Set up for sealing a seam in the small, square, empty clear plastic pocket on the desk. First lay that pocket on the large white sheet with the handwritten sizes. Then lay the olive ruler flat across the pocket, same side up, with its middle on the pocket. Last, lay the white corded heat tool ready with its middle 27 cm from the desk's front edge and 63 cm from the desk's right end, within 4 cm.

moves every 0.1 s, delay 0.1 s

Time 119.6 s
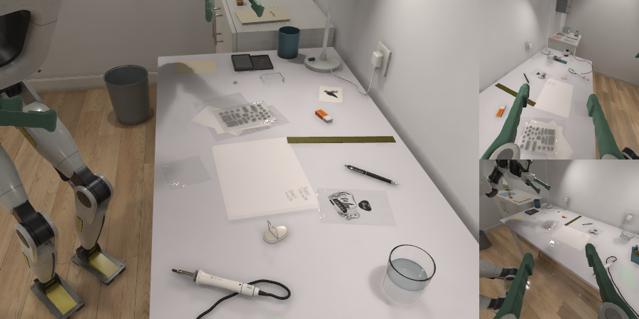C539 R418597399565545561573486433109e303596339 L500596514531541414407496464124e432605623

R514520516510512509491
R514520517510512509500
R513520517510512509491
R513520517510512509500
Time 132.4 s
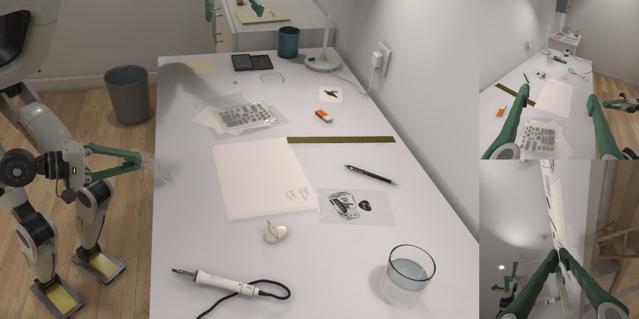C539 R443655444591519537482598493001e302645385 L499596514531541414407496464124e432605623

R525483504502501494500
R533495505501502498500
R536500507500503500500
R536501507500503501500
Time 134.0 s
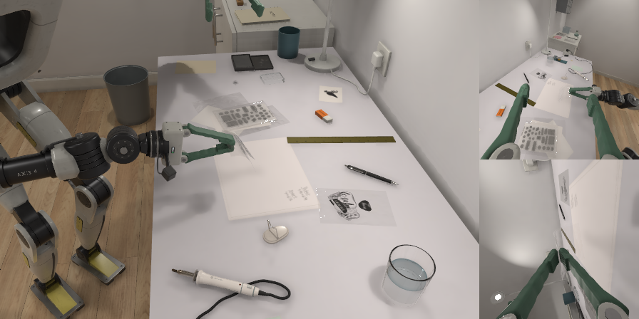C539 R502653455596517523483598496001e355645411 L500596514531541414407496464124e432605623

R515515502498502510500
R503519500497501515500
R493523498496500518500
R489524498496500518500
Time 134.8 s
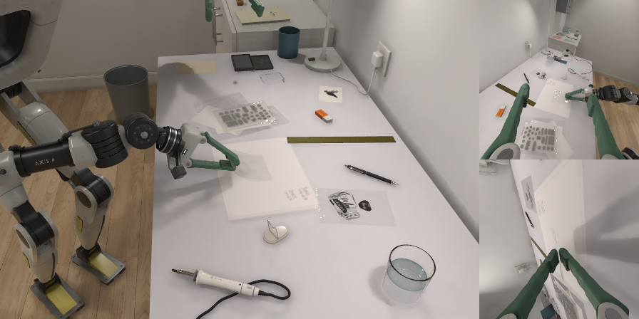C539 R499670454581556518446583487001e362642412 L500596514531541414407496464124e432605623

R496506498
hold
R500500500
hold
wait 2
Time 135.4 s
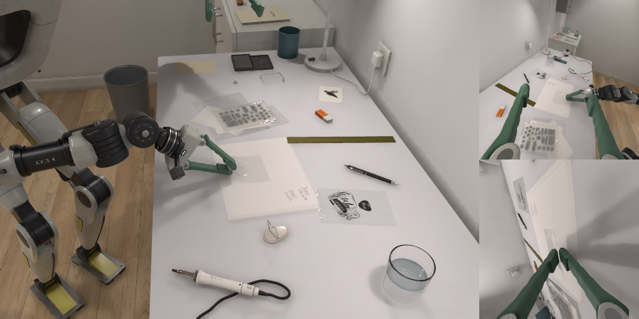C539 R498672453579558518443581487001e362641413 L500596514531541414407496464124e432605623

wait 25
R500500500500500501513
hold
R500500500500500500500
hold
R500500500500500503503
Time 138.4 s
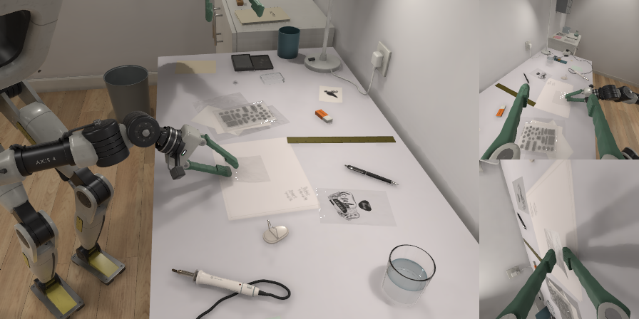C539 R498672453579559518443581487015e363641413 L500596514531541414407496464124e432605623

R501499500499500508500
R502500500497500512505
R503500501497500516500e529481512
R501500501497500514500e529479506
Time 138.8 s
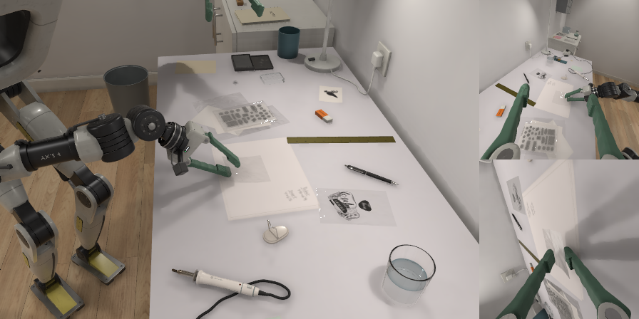C539 R498672453571569516433573485022e371637416 L499596514531541414407496464124e432605623

R500499501e519484493
R500499500500500502500e512487484
Re510487481
Re510486481
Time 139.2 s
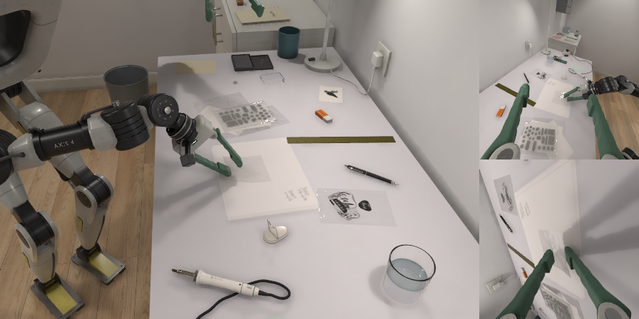C539 R499671454564575514427566484023e377630411 L499596514531541414407496464124e432605623

Re510486482
Re511484482
Re511483483
R500501500500500503503e515480490
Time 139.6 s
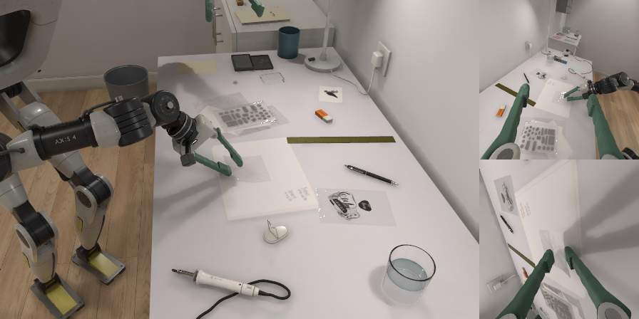C539 R499671453564575514427566484023e381624403 L500596514531541414407496464124e432605623

R500502500498500510500e524475506
R500500501497499513500
R499499501498499509500e519480510
R499500500e511485498
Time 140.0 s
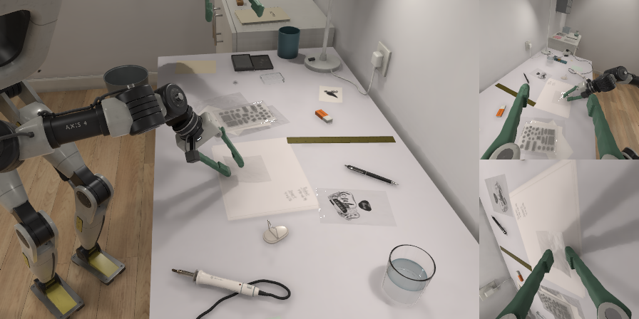C539 R499672454555583512419556482026e390615406 L500596514531541414407496464124e432605623

Re507487495
R500501499499500506500
R499501500498500512503e524469521
R489498499498500512500e519473511
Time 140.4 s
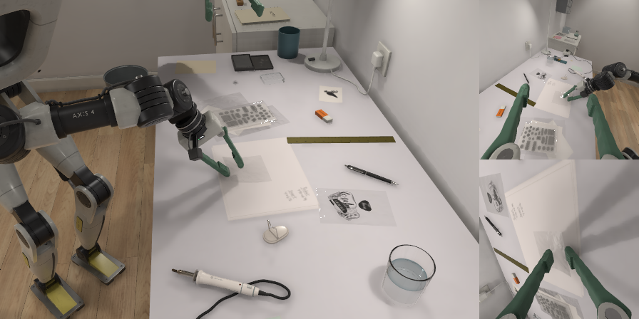C539 R498672453551585511417552481026e393610406 L499596514531541414407496464124e432605623

R476494495
R475486493500500498500
R485476495502500490500
R493476499503500489500
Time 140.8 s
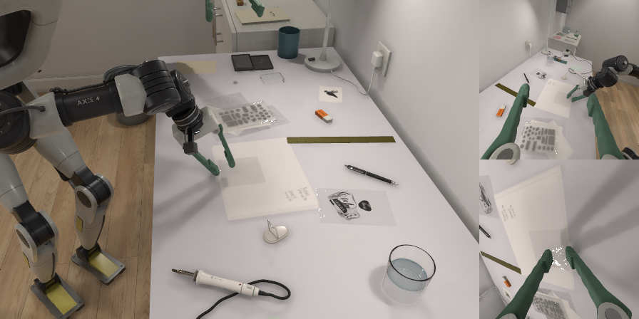C539 R491669452544589510413545481029e394607404 L500596514531541414407496464124e432605623

R496481500502500491500
R498489500501500495500
R499496500
R500499500
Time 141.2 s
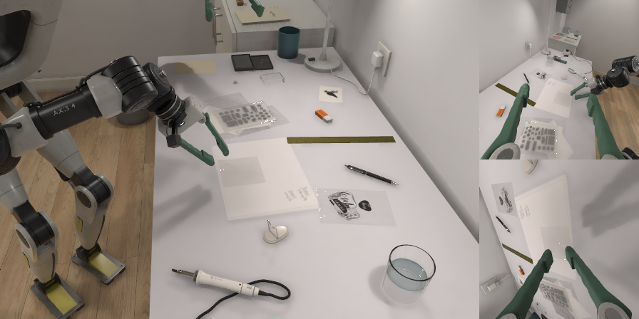C539 R489661451555582512420557482029e388612396 L500596514531541414407496464124e432605623

hold
L500500500500500500494
R500500501499498499500 L507504498501498500500
R501500503496495498500 L517510496501496501483
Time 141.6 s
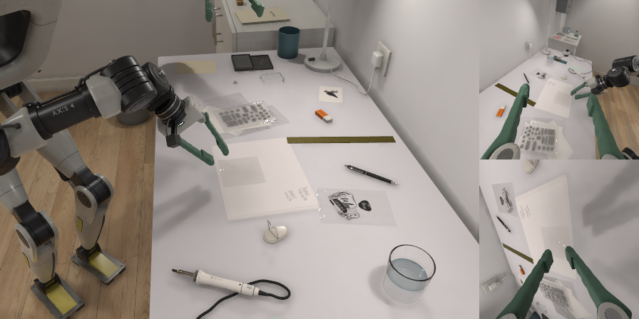C539 R489661452556582513420557481029e388612396 L501597514532542415407496463118e433605623

R503500505493492497500 L528517493502494502500
R504499508492490496503 L537523491502492502484
R504499509490488495503 L544526489503491501500
R504499509489487494500 L546528489503490501483
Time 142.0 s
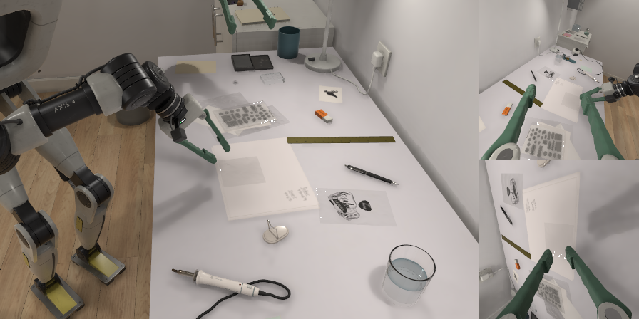C539 R490660454558581511426558466029e389610395 L513604511538545419411495455095e438603622

R504499509489487494500 L546528489503489502500
R504499509490487495500 L546528488503489502484
R504499509491488495500 L544526489503490501500
R504499508491489495500 L540524490503491501500
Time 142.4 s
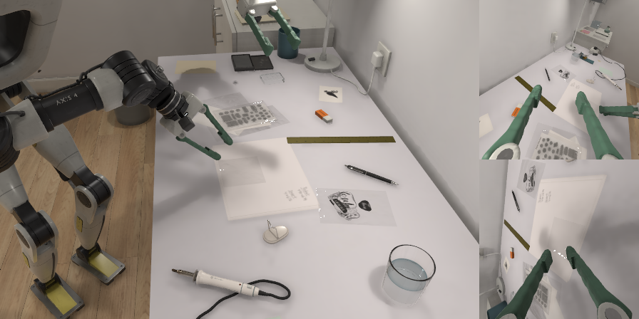C539 R492660458563577510441556442032e391606394 L535617505548550428419494442071e452594618

R502499508491490496500 L537522491502491501487e524489487
R502498507492491496503 L534519493502492501500e521497484
R503499507493491496500 L531518493502493501500
R503499506493491496500 L531518492502493501488e516517477
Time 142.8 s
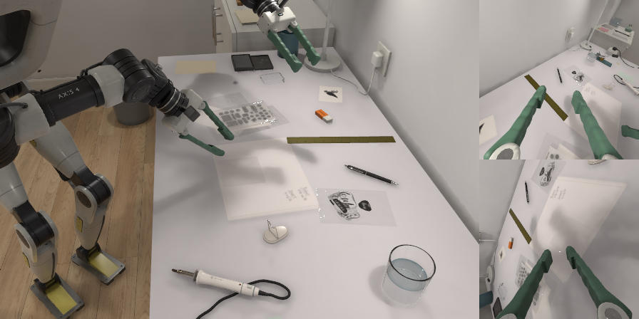C539 R493660462566574510454551427035e393602394 L550626502555554436426495433058e462592612

R503499507492490496500 L535521491502492501500e514534467
R503500508491489496500 L539523490502491501483e515536460
R504499508491489495500 L542526488503490502500e517529458
R504499509490488495500 L544527488504490502483e519521456
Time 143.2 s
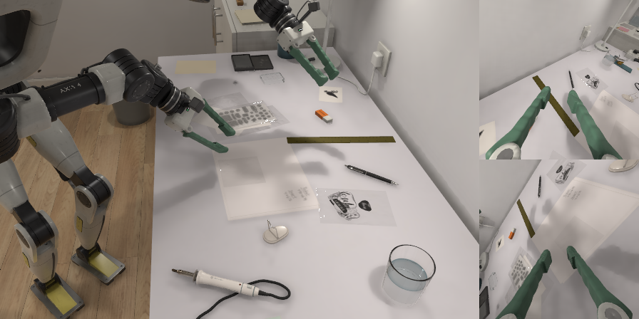C539 R495659465570571511469543415035e395598394 L566636498561557445435496424033e469605596

R504499509489487495500 L545527487504490501500
R504499509489487495503 L546527488503489501484
R504499510490487495500 L545528489503489502500
R503500510490487495504 L545528489503489502486
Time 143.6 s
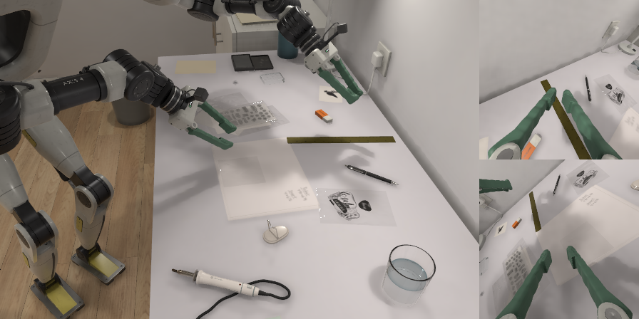C539 R496659469572568513489530405037e398593394 L586648494566562457447497415009e477610576

R503501508489487494500 L541530489503490501500
R503502507489487494500 L533534491503491501500
R503501507489487495500 L522533495502494500500
R502502508490487495500 L511530497
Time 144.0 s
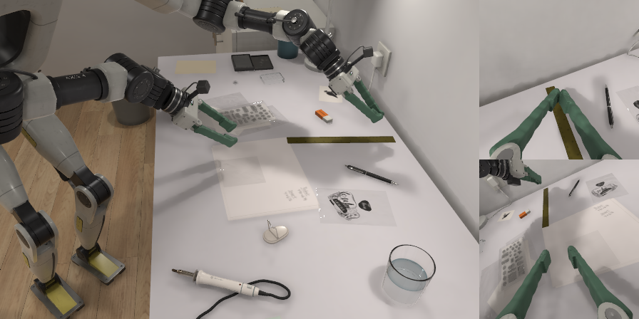C539 R498660472575564517510514401039e400588395 L600662490569565467457499410000e482610558

R502503507490488495500e502495502 L504523500
R502505506491489495500e500502502 L501516500
R502512507494493497500e497513504 L500508500
R503520507498497499500e497519509 L500504500
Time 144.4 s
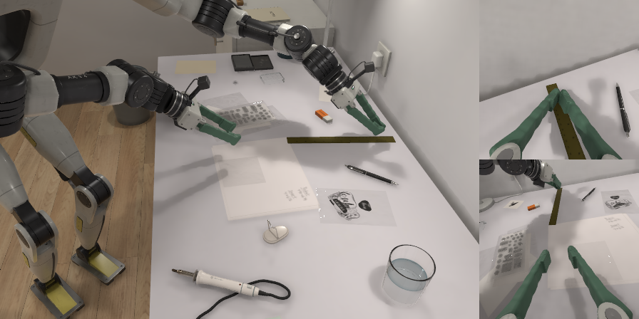C539 R498661475576561520525501403039e400587396 L601669490569564467457500409000e482611555

R502520505
R501514502
R499508500
R500503500
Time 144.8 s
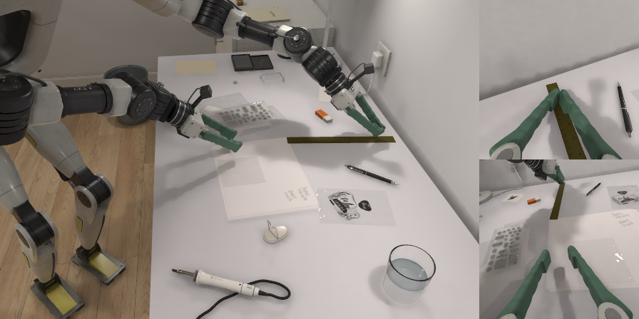C539 R499669477576561521526500403039e399593399 L601670490569564467458500409000e482612555

hold
hold
R499505501 L500504499
R499509501 L499508498
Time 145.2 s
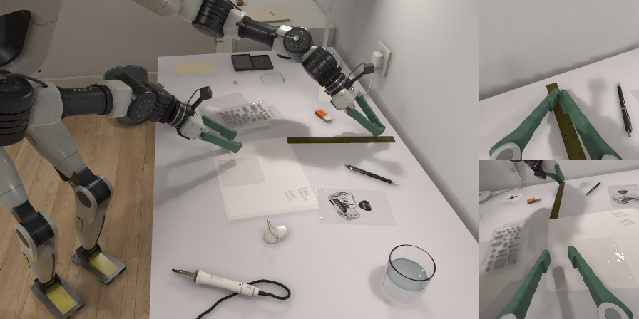C539 R499670477576561521526500403039e399594400 L601670490569564468458500409000e482612554

R499510501 L499510497
R500508500499500500500 L499508498
R500505500 L500504498
hold
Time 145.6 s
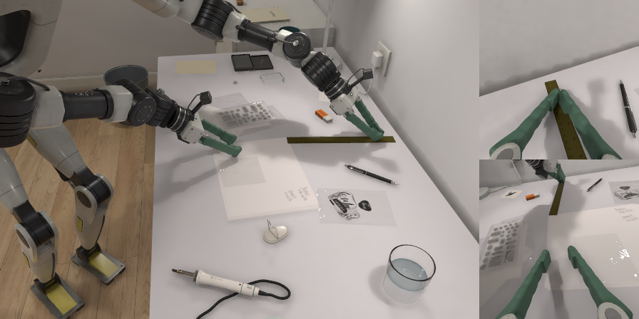C539 R499673477576561520526500403039e399595401 L601674489569564467458500409000e482612553

hold
L500501500
hold
hold
hold
L500502500
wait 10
R498501500
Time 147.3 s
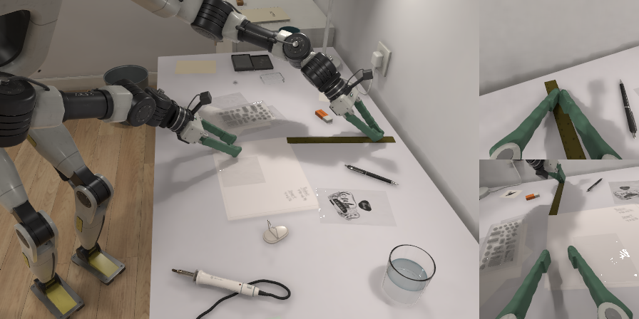C539 R499673477576561520526500403039e399595401 L601674489570564467458500409000e481612553

R494502500 L502503500
R490502500 L504503500
R488502499 L504503500
R491503497 L503504505
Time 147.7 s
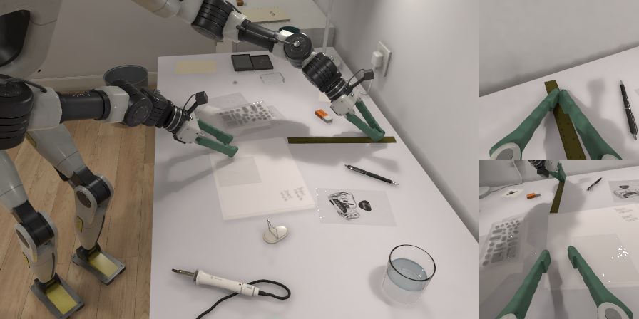C539 R496673477576561520526500403039e399595400 L602674488569564467458500409000e482612552

R496503492 L501504515501499500500
R500503488 L498504525501498500500
R502503486 L496504529500497501500
R502503486 L497504531500497501500
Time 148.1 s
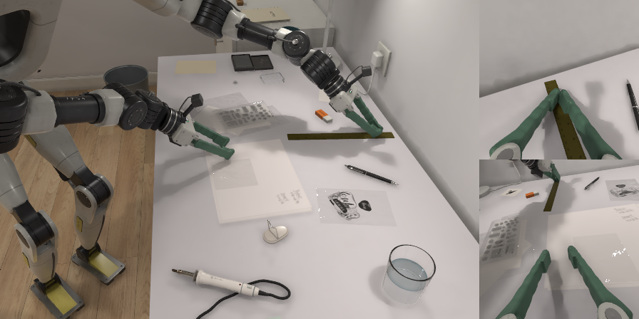C539 R494673474576561520526500403039e397595396 L601674495570564469459500409000e481612556

R502503487 L497503531500497501500
R502503490500499501500 L497504528501498500500
R501503495 L498504522501498500500
L499504515
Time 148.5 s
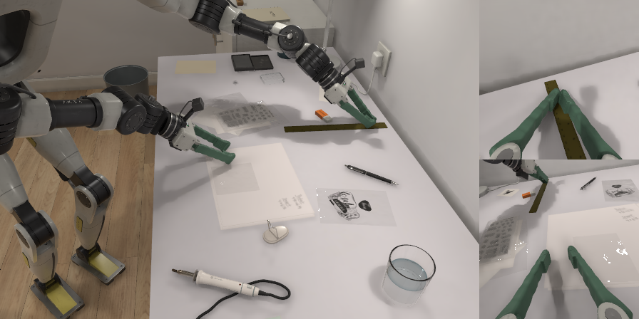C539 R495673470576562521527500404038e397594393 L600674507572564472463500407000e479613566

L499504508
hold
hold
R495494497500500500503 L500498500500503501500
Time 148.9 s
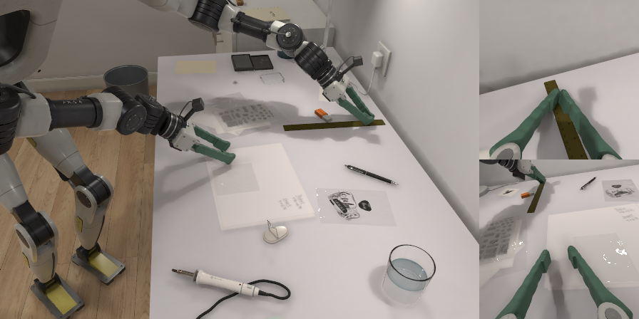C539 R495673470576562521527500404039e397594393 L600674510572564472464500407000e478613569

R488485495 L498492500500507501500
R478483491500501501500 L493486498500512500500
R467488487500501501504 L485485497500515500500
R460493484 L476491496500517500500
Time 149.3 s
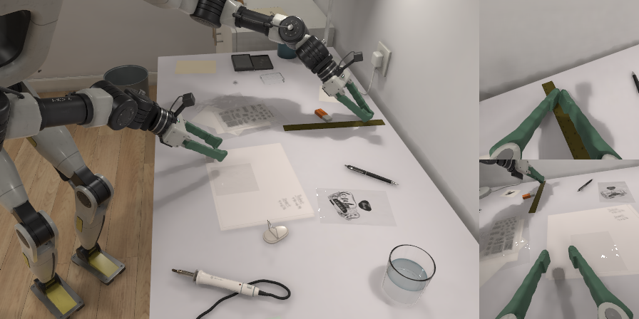C539 R485667466576562520526500403043e393591384 L596669509566564462450501413000e478609574

R459496482500500501500 L470497496500517500500
R460497482 L467500496499518501500
R460497482500500501500 L467499496499518501500
R459498483e482494475 L467499496499518501500
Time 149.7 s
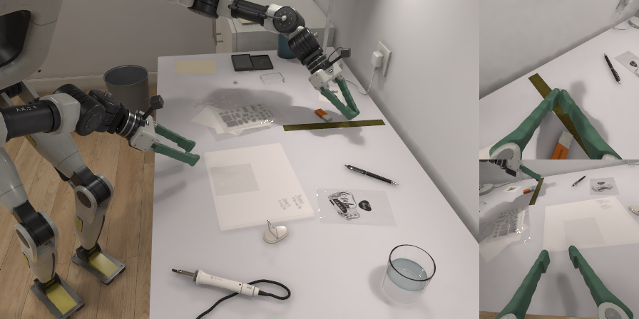C539 R468666458575563520526500403043e385590371 L583668507555564447430500429000e475607584

R460498483500500501503 L466500495500518501500
R463498484 L466500496500518501500
R467498485500500501500 L466500496499518500500
R474499489 L466500496499518500500
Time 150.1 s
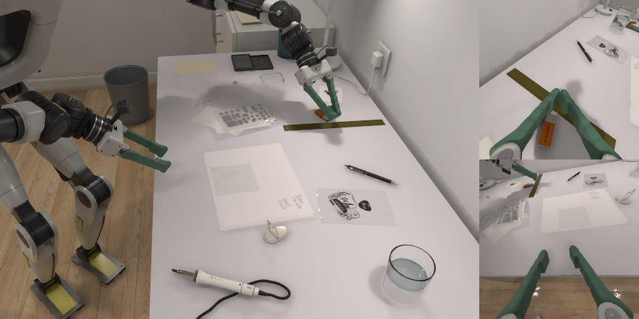C539 R452665451574564520526500403046e377588361 L568668505539565434414500449000e473603591

R482499492 L467500496500518501500
R490500496 L470501497500517501500
L474503497500516501500e502497498
L480509498500512500500
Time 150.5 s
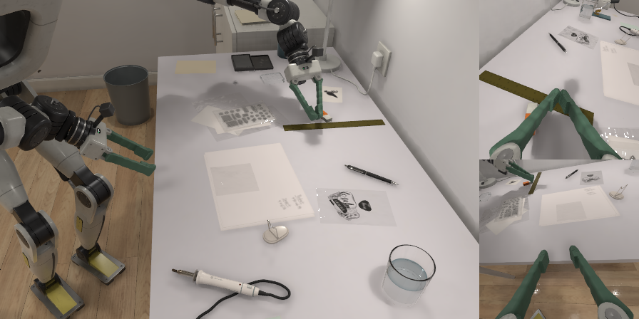C539 R447664449574564520526500403046e373588357 L555669504522565427404500472000e474601593

L487513498499507500500
L493514499
L498511500
L500507500
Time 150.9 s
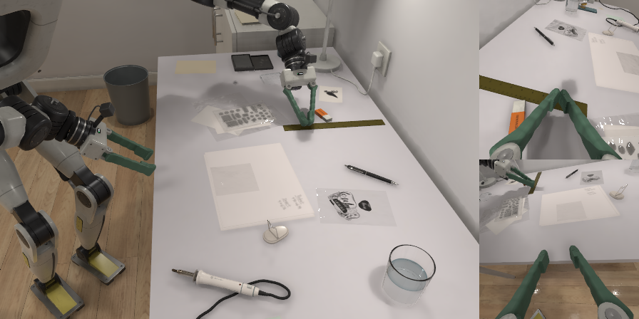C539 R447664449574564520526500403046e374588358 L552674503517564425403500478000e473602592

L500503500501500501500
hold
hold
L498503500
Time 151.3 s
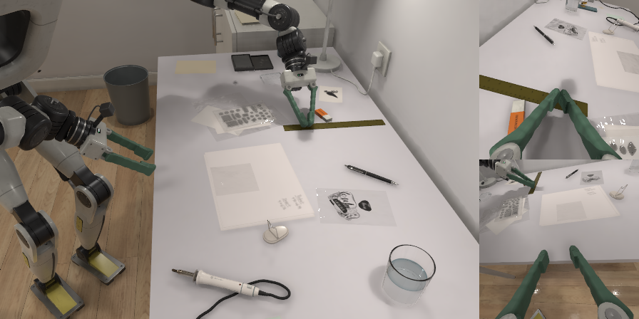C539 R447664449574564520526500403046e374588358 L552674503517564425403499478000e474602591

L492504495500498500500
L484504490500497500500
L477505487500496500500
L473505486500496501500
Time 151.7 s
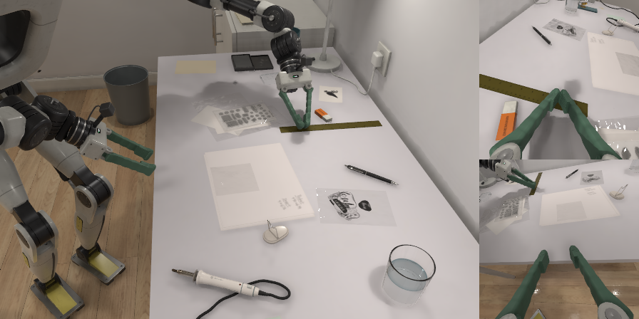C539 R447664449574564520526500403046e374588358 L547674500520564426403500474000e470604596

L470505487500496501500
L469505488500496501500
L469505489500496501500
L470505489500495501500
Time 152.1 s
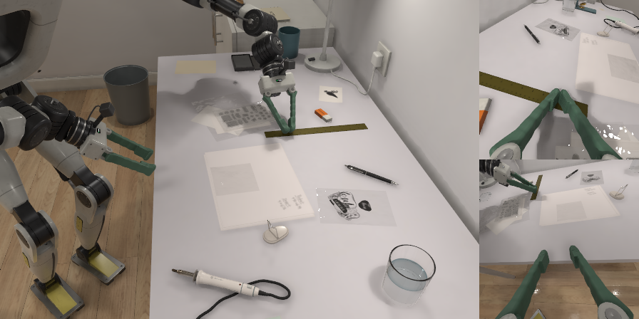C539 R447664449574564520526500403046e374588358 L536674495524564427405500469000e465605600

L471505490501496501500
L472505491501496501500
L477505493500497501500
L484505495500498501500
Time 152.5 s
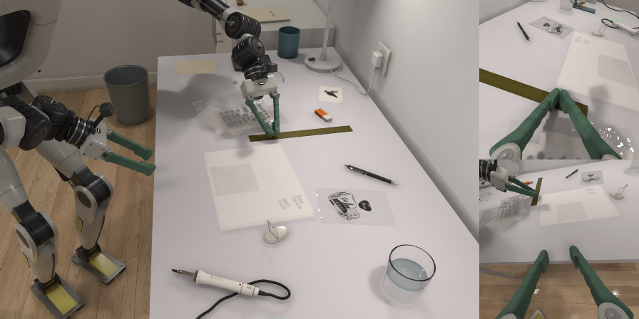C539 R447664449574564520526500403046e374588358 L525674490528564429407500463000e460606605

L491505497
hold
hold
hold
L493505499500499500500
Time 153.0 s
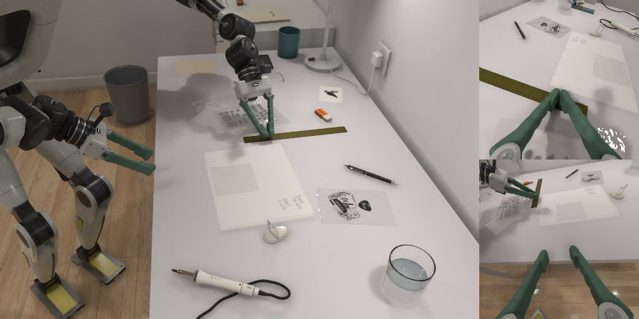C539 R447664449574564520526500403046e374588358 L522674489529564429407500462000e459606606

L483505495500497500500
L473505492501495501500
L466505489501494501500
L463505488500495501500
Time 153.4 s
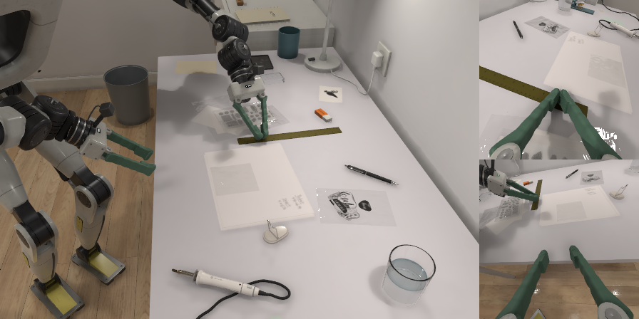C539 R447664449574564520526500403046e374588358 L516674487532564430409500458000e456608607

L461505490
L460505491
L460504491
L460504491
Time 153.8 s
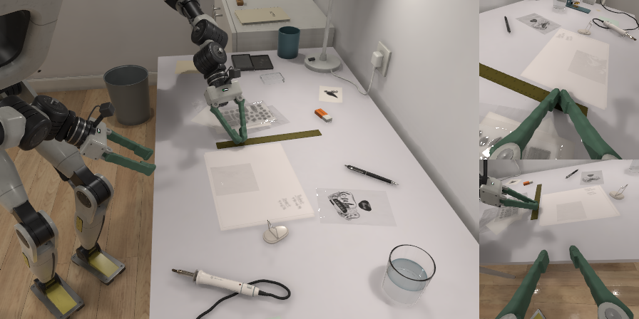C539 R447664449574564520526500403046e374588358 L501674483535564431411500454000e451611608

L460504491
L460504492
L460504492
L461504491
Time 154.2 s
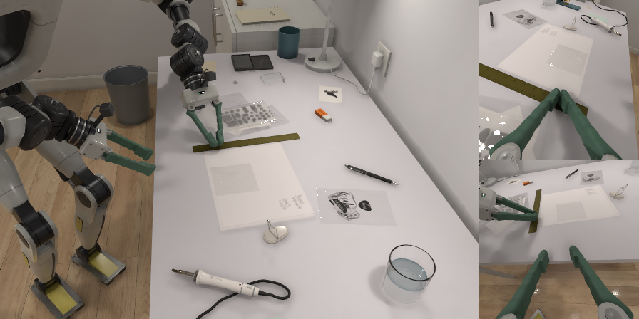C539 R447664449574564520526500403046e374588358 L483674478535564431411500455000e443618609

L461504491
L460504491
L460504492
L462504492
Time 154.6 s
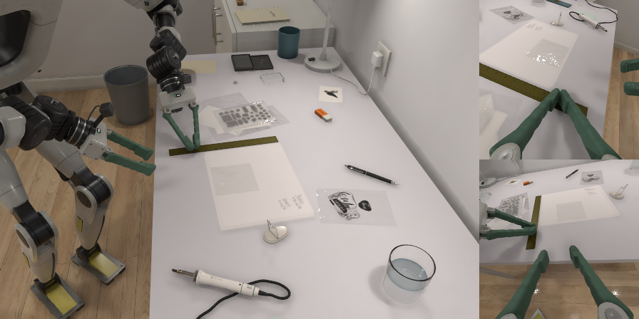C539 R447664449574564520526500403046e374588358 L467674474535564431411500455000e431627607

L464504492
L470504494
L478504496
L486504497
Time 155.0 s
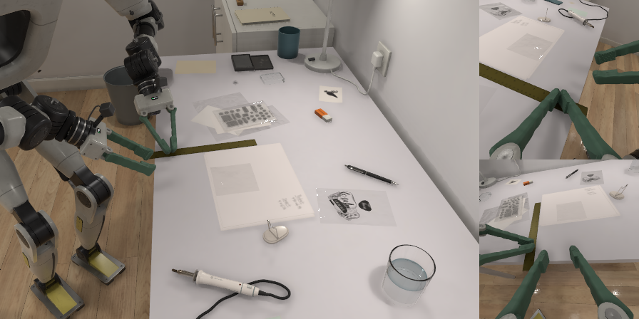C539 R447664449574564520526500403046e374588358 L455674471535564431411500455000e419633604

L493504499
hold
hold
L504496505
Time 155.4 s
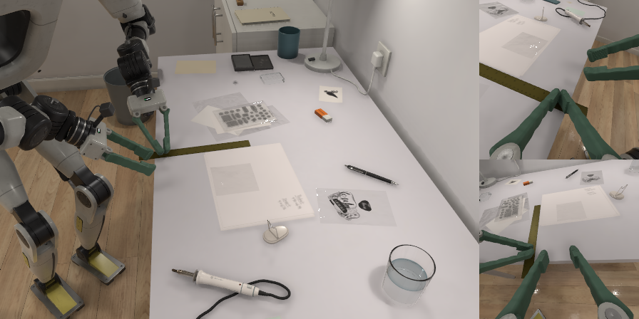C539 R447664449574564520526500403046e374588358 L451674470535564431411500455000e413635603

L511488511501500501509
L521480518e533474520
L527478526500500500512e529467525
L530479531e527461528
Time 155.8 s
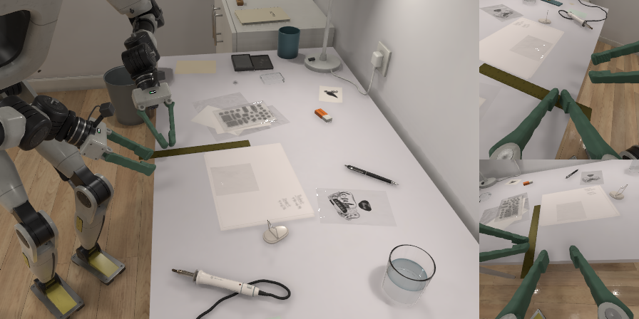C539 R447664449574564520526500403046e374588358 L456669475535564432411499454005e422629608

R499500501 L532480533500500500506e529453529
R497501506500501500500 L533481533e532443528
R495503513500501499500 L532481532500500500507e531436526
R494504517500501499500 L528483529501500500500e524441521
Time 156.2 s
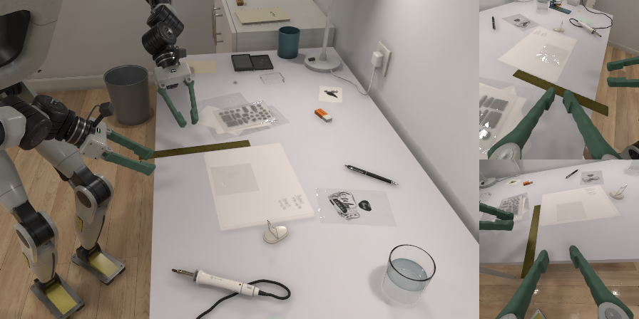C539 R446664450574564520525501403046e374588358 L469660489535564432411499454018e434609620

R493504516500501499500 L524485526e514451515
R493504516500501498500 L523486524501499500505e503463513
R493504516500501498500e512505515 L524487524e491477512
R493504518500501498500 L526486527501499500500e478495511
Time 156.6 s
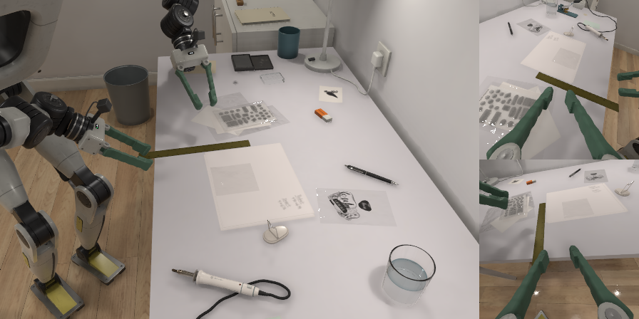C539 R443666458576562519524500403046e378593365 L481653502534565432411499454030e439585629

R493504519500501498500 L527485530501499500506e475502509
R492505521500502498500 L530484533501499500500
R493507521500502498500 L532484534502499500505
R498512517 L532485533502498501500
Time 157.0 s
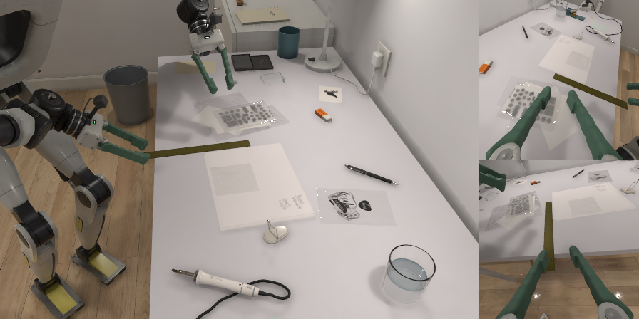C539 R439668466578560517522500402046e387594375 L493646515535566433411500454038e430584633

R503517511500500499500 L529486530501498501503
R504516506 L523488524501499500500
R504512503 L517491518
L509496510
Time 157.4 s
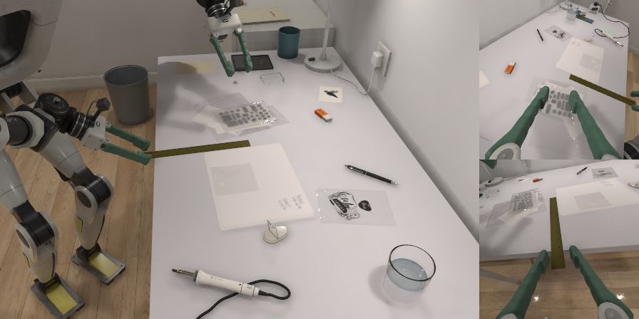C539 R440674470579559517522499402046e391595381 L503641526535567435412499452044e428583634

R500502500 L503499503
hold
R500500499500501500469
hold
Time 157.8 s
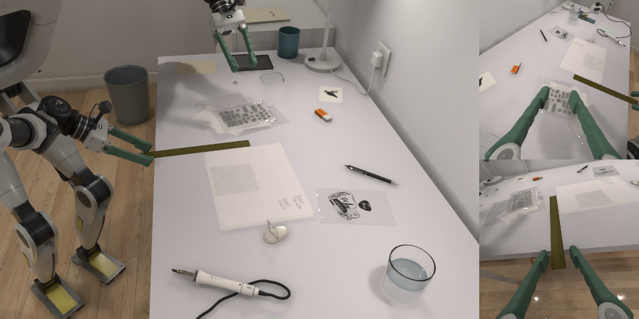C539 R441675471579559517521499402046e391596382 L505640529535568435412500452044e427583634

R500500500500500500500 L500500500
hold
hold
hold
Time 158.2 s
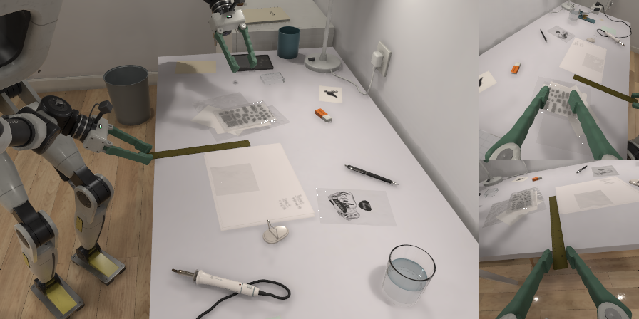C539 R441675471579559517521499402029e391596382 L505640529535568435412500452044e427583634

hold
hold
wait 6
R501489500501500497500
R504479497501500495500e514478508
